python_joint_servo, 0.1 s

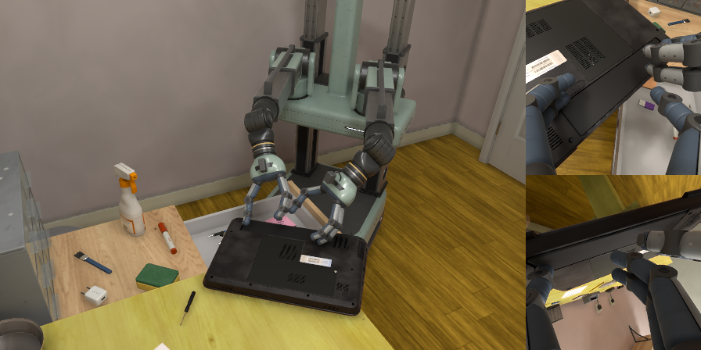R joints -17 96 272 23 -52 -94, 847 152 308, 57 50 -65, -36 87 35, 66, tips 0 -79 143, 12 5 147, -12 5 147. L joints 15 95 239 42 -66 40, 831 225 299, 61 -47 -64, -52 -85 14, 89, tips 0 52 145, 12 -50 146, -12 -59 145. Torso joints 372. Camera 1652 530 1000, -74 -38 -55, -46 89 1
right.servo_j([-0.294, 1.678, 0.272, 0.409, -0.902, -1.635])
right.gripper.move(0.066)
right.move_thumb(0.000, -0.079, 0.143)
right.move_index(0.012, 0.005, 0.147)
right.move_middle(-0.012, 0.005, 0.147)
left.servo_j([0.262, 1.664, 0.239, 0.737, -1.154, 0.698])
left.gripper.move(0.089)
left.move_thumb(0.000, 0.052, 0.145)
left.move_index(0.012, -0.050, 0.146)
left.move_middle(-0.012, -0.059, 0.145)
torso.move(0.372)

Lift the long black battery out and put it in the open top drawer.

right.servo_j([-0.301, 1.677, 0.274, 0.425, -0.904, -1.628])
right.gripper.move(0.032)
right.move_thumb(0.000, -0.048, 0.152)
right.move_index(0.012, -0.010, 0.138)
right.move_middle(-0.012, -0.010, 0.138)
left.servo_j([0.260, 1.649, 0.246, 0.773, -1.180, 0.690])
left.gripper.move(0.075)
left.move_index(0.012, -0.051, 0.146)
left.move_middle(-0.012, -0.031, 0.148)
